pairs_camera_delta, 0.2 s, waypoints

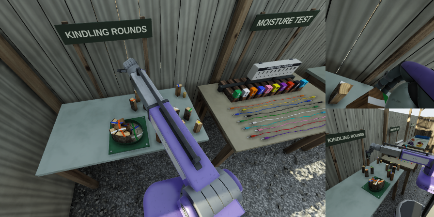R -176 -197 954, 0 64 77, 15 -76 63, 37, tips 15 20 122, 24 72 123, 6 72 123, -8 28 65, -17 31 57. Base. Head -12 50. Camera 874, 0 -64 -77

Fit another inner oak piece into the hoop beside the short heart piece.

position x=-36 y=+38 z=-32 rotation rx=-0.1 ry=+2.0 rz=+2.3 grip=-15 thumb thumb_x=+4 thumb_y=+37 thumb_z=-15 index index_x=-2 index_y=-21 index_z=-5 middle middle_x=-1 middle_y=-21 middle_z=-8 ring ring_x=+0 ring_y=+0 ring_z=-1 little little_x=+1 little_y=-1 little_z=+1 | base forward=+0 left=+0 turn_left=+0.0
